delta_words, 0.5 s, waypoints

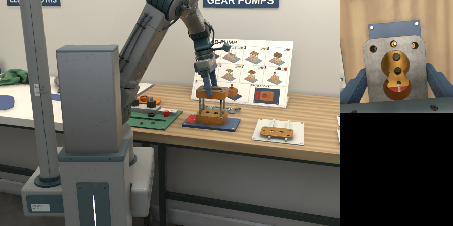R 154 366 1400, 22 97 -8, -32 0 -95, 84. Camera 492, 0 31 95, 100 1 0

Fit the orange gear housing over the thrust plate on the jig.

R down 8 tipaway 0 close 10
